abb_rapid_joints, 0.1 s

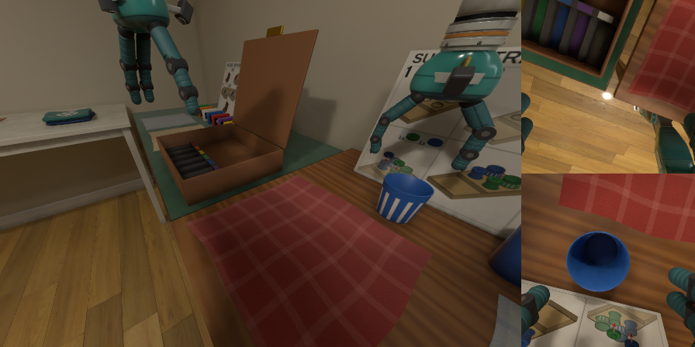R joints 96 22 -69 57 83 -89 -36, 571 1 135, 1 0 -100, 0 100 0, 101, tips 0 -60 146, 12 59 147, -12 59 147. L joints 73 106 -58 129 -77 80 -46, 337 361 218, 0 0 -100, 0 -100 0, 126, tips 0 75 145, 12 -74 147, -12 -74 147. Torso joints 461. Base. Head 36 32. Camera 179 53 269, 69 50 -53, 59 -81 0
T_ROB_R: MoveAbsJ [96.2,22.1,-69.4,56.8,82.6,-88.7,-36.2], vmax, fine, tool0;
T_ROB_R: g_MoveTo 101.5;
T_ROB_R: Set_thumb [0.0,-59.6,145.6];
T_ROB_R: Set_index [11.5,59.0,146.8];
T_ROB_R: Set_middle [-11.5,59.0,146.8];
T_ROB_L: MoveAbsJ [73.3,106.0,-57.6,129.4,-76.9,80.4,-46.2], vmax, fine, tool0;
T_ROB_L: g_MoveTo 126.1;
T_ROB_L: Set_thumb [0.0,75.1,145.4];
T_ROB_L: Set_index [11.5,-74.0,146.6];
T_ROB_L: Set_middle [-11.5,-74.0,146.6];
Set_torso [460.5];
Set_base [0.0,0.0,0.0];
Set_head [36.0,32.0];

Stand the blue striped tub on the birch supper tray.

T_ROB_R: MoveAbsJ [93.2,23.3,-70.0,60.0,81.1,-86.9,-34.9], vmax, fine, tool0;
T_ROB_R: g_MoveTo 92.3;
T_ROB_R: Set_thumb [0.0,-54.0,146.1];
T_ROB_R: Set_index [11.5,55.0,147.3];
T_ROB_R: Set_middle [-11.5,55.0,147.3];
Set_base [0.0,-0.1,0.0];
